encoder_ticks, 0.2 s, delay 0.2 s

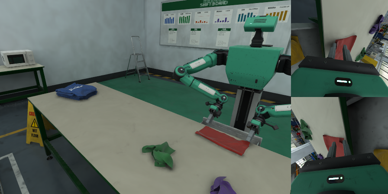R joints 74 25 -124 123 13 -91 34, 472 -103 832, 71 -8 -70, -70 7 -71, 23. L joints 72 44 -119 125 3 -70 16, 504 169 832, 71 -8 -70, 70 -6 71, 23. Torso joints 686. Base. Camera 1563 296 1459, -67 -64 -37, -69 72 0
2896,2337,638,3452,2202,1014,2438,23,2865,2554,690,3465,2083,1249,2230,23,686,0,0,2048

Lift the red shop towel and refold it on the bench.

2944,2373,709,3475,2387,1085,2365,29,2956,2557,701,3486,2320,1279,2145,29,686,0,0,2048
